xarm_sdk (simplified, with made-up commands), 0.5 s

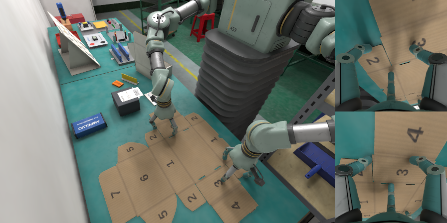R 494 33 19, -9 2 -100, -91 40 9, 93, tips 0 -56 147, 47 27 147, -47 27 147. L 398 357 20, 8 -7 -99, 98 19 6, 93, tips 0 54 147, 48 -28 147, -46 -27 146. Base. Camera 782 461 655, -39 -57 -72, -84 54 3
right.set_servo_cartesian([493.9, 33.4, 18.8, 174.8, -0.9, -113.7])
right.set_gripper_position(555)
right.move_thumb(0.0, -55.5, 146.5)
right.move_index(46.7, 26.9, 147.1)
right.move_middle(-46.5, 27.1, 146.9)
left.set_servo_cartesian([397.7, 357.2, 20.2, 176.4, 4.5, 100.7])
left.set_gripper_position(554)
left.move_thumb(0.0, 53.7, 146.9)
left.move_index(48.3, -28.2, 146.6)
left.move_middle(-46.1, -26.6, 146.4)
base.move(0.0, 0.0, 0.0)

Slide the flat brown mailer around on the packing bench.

right.set_servo_cartesian([487.6, 38.0, 15.4, 173.8, -1.0, -113.2])
right.set_gripper_position(308)
right.move_thumb(0.0, -39.5, 141.1)
right.move_index(25.3, 14.8, 133.0)
right.move_middle(-25.8, 14.8, 132.8)
left.set_servo_cartesian([396.0, 353.5, 15.3, 176.4, 4.8, 100.8])
left.set_gripper_position(362)
left.move_thumb(0.0, 30.9, 132.7)
left.move_index(46.8, -26.8, 146.2)
left.move_middle(-24.6, -14.1, 132.3)
